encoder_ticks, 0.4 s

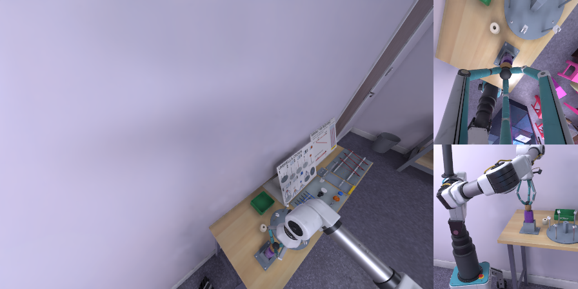R joints 124 40 -97 106 -70 94 -4, 477 -91 195, 0 0 -100, -34 -94 0, 22, tips 0 -17 199, 14 9 199, -15 9 199. Torso joints 222. Base. Camera 194 38 969, 61 40 -68, 55 -84 -1
3456,2502,949,3253,1253,3115,1999,22,0,-17,199,14,9,199,-15,9,199,222,0,0,2048

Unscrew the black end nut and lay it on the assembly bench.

3405,2502,1014,3250,1227,3156,1396,7,0,0,193,-9,-6,188,8,-3,189,223,0,0,2048
